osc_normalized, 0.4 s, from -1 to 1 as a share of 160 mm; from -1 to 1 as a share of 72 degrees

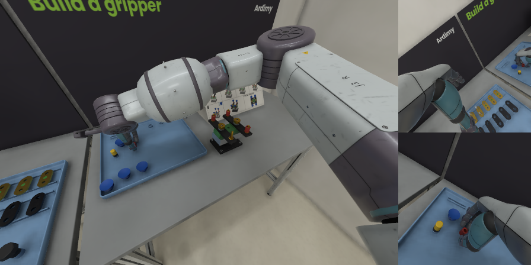R 691 150 29, 3 1 -100, 99 12 4, 23, tips 21 36 153, 34 80 155, 9 80 154. L 506 547 357, 0 0 -100, -100 0 0, 119, tips 21 14 152, 30 -130 154, 6 -130 154. Base. Head -15 42. Camera 238 -21 443, 72 -19 -67, -26 -97 0

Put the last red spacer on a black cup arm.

[0.000, 0.000, 0.000, 0.000, 0.000, 0.000, 0.78, 0.003, 0.030, 0.000, 0.000, -0.045, 0.000, 0.000, -0.036, 0.001, 0.000, 0.000, 0.000, 0.000, 0.000, 0.000, -1.00, 0.000, 0.000, 0.000, 0.000, 0.000, 0.000, 0.000, 0.000, 0.000, 0.000, 0.000, 0.000, 0.000, 0.000]
